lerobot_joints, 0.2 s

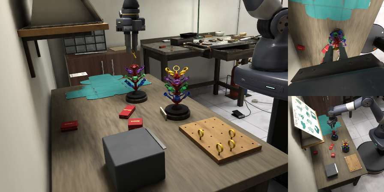R joints 28 46 60 2 71 -135, 565 -257 1008, 5 0 -100, -95 -30 -5, 21. Torso joints 521. Base. Camera 918 552 1151, -41 -84 -36, -89 46 -6
{"j1.pos": 27.6, "j2.pos": 45.7, "j3.pos": 60.3, "j4.pos": 1.5, "j5.pos": 71.3, "j6.pos": -135.3, "grip.pos": 19, "t1.pos": 521.4, "forward.pos": 0.0, "left.pos": 0.0, "turn_left.pos": 0.0}

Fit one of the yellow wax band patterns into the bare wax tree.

{"j1.pos": 29.6, "j2.pos": 51.2, "j3.pos": 52.6, "j4.pos": 0.9, "j5.pos": 75.7, "j6.pos": -133.5, "grip.pos": 18, "t1.pos": 521.4, "forward.pos": 0.0, "left.pos": 0.0, "turn_left.pos": 0.0}
